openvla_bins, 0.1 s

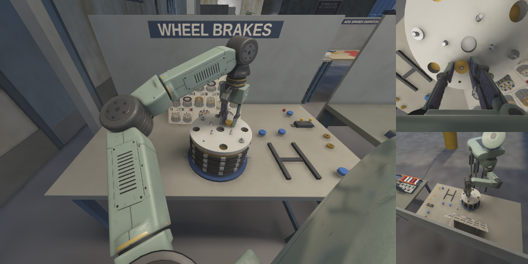R 124 -46 564, 0 76 65, -83 -36 43, 33. Base. Head -34 40. Camera 508, 0 -77 -64

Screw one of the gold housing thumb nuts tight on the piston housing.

127 128 128 128 95 101 89 128 128 128 128 128
